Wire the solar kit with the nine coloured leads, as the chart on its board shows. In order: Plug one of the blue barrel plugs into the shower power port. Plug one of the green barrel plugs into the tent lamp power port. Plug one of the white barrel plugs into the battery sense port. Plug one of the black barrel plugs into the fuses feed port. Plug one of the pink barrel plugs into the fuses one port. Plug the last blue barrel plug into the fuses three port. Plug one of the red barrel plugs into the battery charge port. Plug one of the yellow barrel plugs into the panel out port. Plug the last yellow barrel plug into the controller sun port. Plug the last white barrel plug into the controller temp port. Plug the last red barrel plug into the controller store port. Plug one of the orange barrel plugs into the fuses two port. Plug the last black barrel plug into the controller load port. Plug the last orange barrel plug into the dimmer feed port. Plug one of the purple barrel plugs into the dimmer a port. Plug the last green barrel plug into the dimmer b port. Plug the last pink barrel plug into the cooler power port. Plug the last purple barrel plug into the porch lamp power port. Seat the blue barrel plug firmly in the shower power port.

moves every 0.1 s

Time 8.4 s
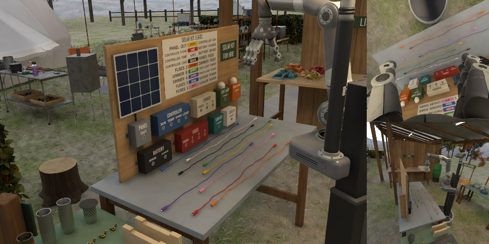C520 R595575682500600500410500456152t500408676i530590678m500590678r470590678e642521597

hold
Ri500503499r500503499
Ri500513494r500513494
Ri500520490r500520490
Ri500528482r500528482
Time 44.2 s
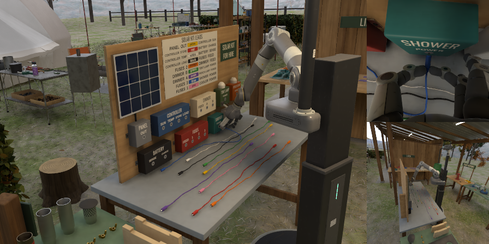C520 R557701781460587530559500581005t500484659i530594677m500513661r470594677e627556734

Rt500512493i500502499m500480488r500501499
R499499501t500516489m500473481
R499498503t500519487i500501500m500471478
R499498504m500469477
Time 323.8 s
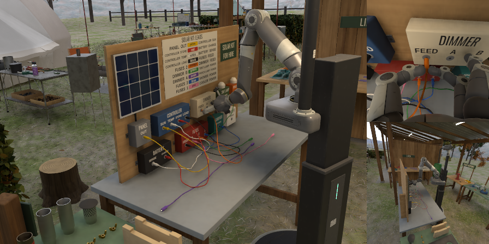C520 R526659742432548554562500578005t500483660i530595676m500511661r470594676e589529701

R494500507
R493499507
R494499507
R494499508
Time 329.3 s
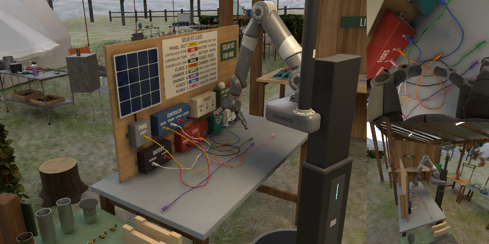C520 R553676732476594524597524504027t500474658i530624657m500524660r470625657e593519691

R504518500495510489500
R504520500496510489500e451522475
R503522501497510488500e452528476
R502526502498511487500e448536472
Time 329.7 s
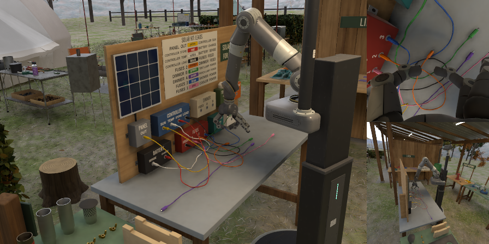C520 R555685731495598518599507487027t500474658i530624657m500524660r470625657e573528681

R499528502500511487500e449542472
R498527501501508491500e463537482
R499524501501504495500
R500518502
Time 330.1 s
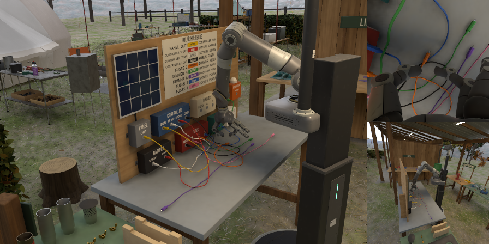C520 R555698732514598517596491473027t500474658i530624657m500524660r470625657e557544673

R499512501
hold
R500501500
hold
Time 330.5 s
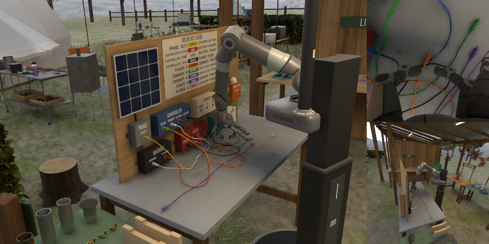C520 R555701732514597517596491473027t500474658i530624657m500524660r470625657e555547674

hold
hold
hold
hold
R500504501501500500500
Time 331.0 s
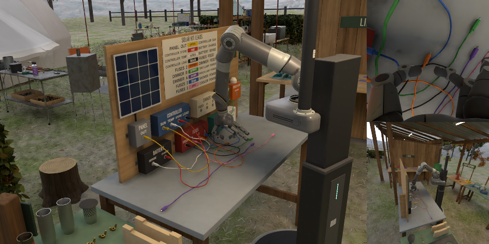C520 R555701733514597517596491473027t500474658i530624657m500524660r470625657e555547674

R501509501503499499500
R501514501505498499500
R501516500506498499500
R501515500505499499500
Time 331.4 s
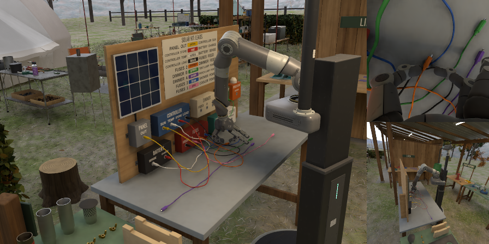C520 R555708733515596525596491475027t500474658i530624657m500524660r470625657e551553671

R500512500
R501509500
R501507501
hold
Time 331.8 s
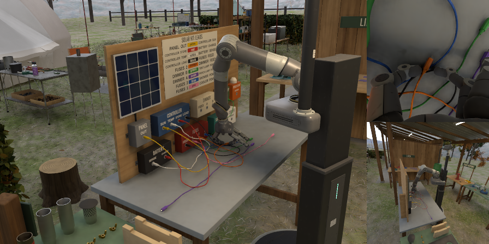C520 R555711733515595526596491474027t500474658i530624657m500524660r470625657e549557671

hold
Rt500504500m500496500
Rt500505500m500495500
R500500500m500495500
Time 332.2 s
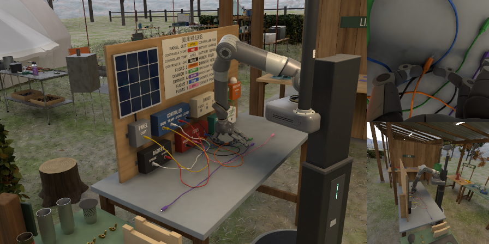C520 R555711733515595526596491475020t500477658i530624657m500520660r470625657e549557671

Rt500504500m500495500
Rt500503500m500495500
Rt500503499m500495500
Rt500504499m500495500
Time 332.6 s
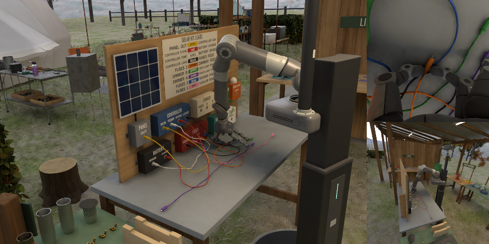C520 R555711733515595526596491475012t500480658i530624657m500516660r470625657e549557671

Rt500504499m500495500
Rt500504500m500495500
Rt500501499m500496498
Rt500505497i500494505m500491495r500494505
